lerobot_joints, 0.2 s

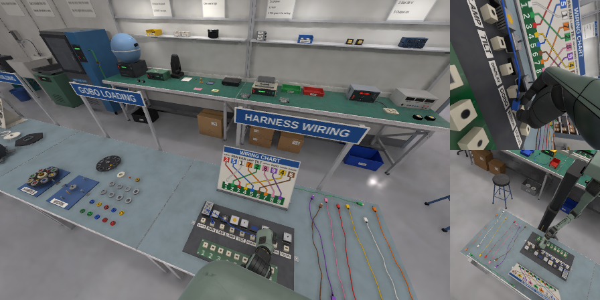R joints 107 -16 107 5 -39 -52, -55 -422 842, -51 -26 -82, 37 -93 7, 5, tips 20 39 148, 21 73 150, 8 53 89, -13 48 80. Torso joints 753. Base. Head -68 42. Camera 61 -78 1740, 27 -69 -67, -93 -37 0
{"j1.pos": 107.2, "j2.pos": -16.1, "j3.pos": 106.8, "j4.pos": 4.6, "j5.pos": -38.8, "j6.pos": -52.0, "grip.pos": 4, "thumb_x.pos": 19.8, "thumb_y.pos": 38.9, "thumb_z.pos": 148.5, "index_x.pos": 21.1, "index_y.pos": 72.5, "index_z.pos": 150.2, "middle_x.pos": 8.3, "middle_y.pos": 52.8, "middle_z.pos": 89.4, "ring_x.pos": -13.4, "ring_y.pos": 48.4, "ring_z.pos": 79.8, "t1.pos": 753.1, "forward.pos": 0.0, "left.pos": 0.0, "turn_left.pos": 0.0, "pan.pos": -68.4, "tilt.pos": 42.1}

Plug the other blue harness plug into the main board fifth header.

{"j1.pos": 107.2, "j2.pos": -16.7, "j3.pos": 106.6, "j4.pos": 4.6, "j5.pos": -38.0, "j6.pos": -52.1, "grip.pos": 4, "thumb_x.pos": 19.7, "thumb_y.pos": 38.4, "thumb_z.pos": 148.3, "index_x.pos": 20.7, "index_y.pos": 72.4, "index_z.pos": 150.2, "middle_x.pos": 8.3, "middle_y.pos": 52.7, "middle_z.pos": 89.2, "ring_x.pos": -13.4, "ring_y.pos": 48.0, "ring_z.pos": 79.4, "t1.pos": 753.1, "forward.pos": 0.0, "left.pos": 0.0, "turn_left.pos": 0.0, "pan.pos": -68.4, "tilt.pos": 42.1}
